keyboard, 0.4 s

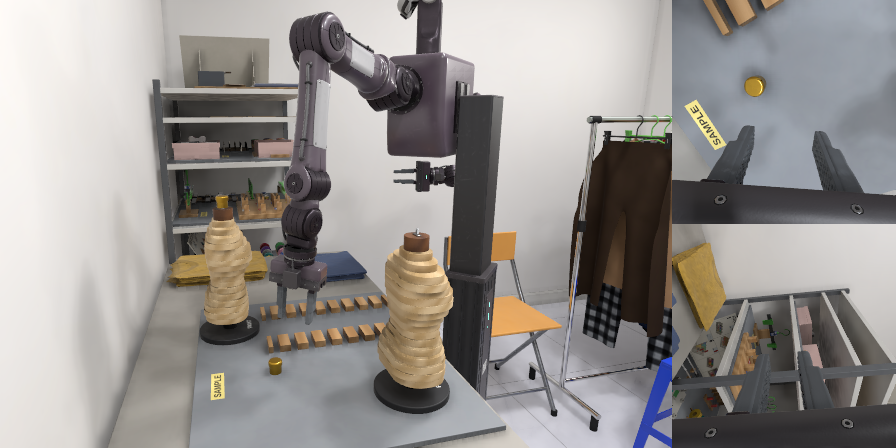R 227 217 1696, -100 1 4, -1 -100 0, 24. L -88 411 900, -9 100 3, 94 10 -31, 52. Base. Camera 580, 0 23 97, 100 0 0

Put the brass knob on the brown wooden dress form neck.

L> a44 f57 w31 k1 q4 l4
